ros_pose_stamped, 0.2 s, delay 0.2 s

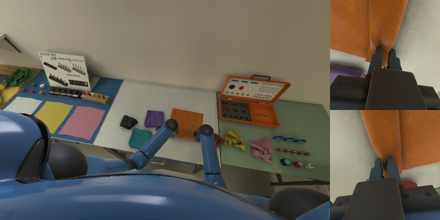R 435 -167 824, 17 0 -99, 99 0 17, 14. L 433 24 822, 15 -1 -99, -99 0 -15, 16. Base. Head 10 58. Camera 95 13 1688, 52 9 -85, 17 -98 0
right_pose: {position: {x: 0.4349, y: -0.1665, z: 0.8241}, orientation: {x: 0.705, y: 0.704, z: 0.059, w: 0.062}}
right_gripper: {position: 0.0138}
left_pose: {position: {x: 0.4325, y: 0.0244, z: 0.8223}, orientation: {x: -0.705, y: 0.705, z: -0.058, w: 0.051}}
left_gripper: {position: 0.0157}
base: {forward: 0.0000, left: 0.0000, turn_left: 0.000}
head: {pan: 0.174, tilt: 1.013}

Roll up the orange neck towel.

right_pose: {position: {x: 0.4386, y: -0.1669, z: 0.8208}, orientation: {x: 0.705, y: 0.706, z: 0.045, w: 0.046}}
right_gripper: {position: 0.0060}
left_pose: {position: {x: 0.4378, y: 0.0246, z: 0.8203}, orientation: {x: -0.705, y: 0.707, z: -0.042, w: 0.041}}
left_gripper: {position: 0.0077}
base: {forward: -0.0001, left: -0.0002, turn_left: 0.000}
head: {pan: 0.176, tilt: 1.013}
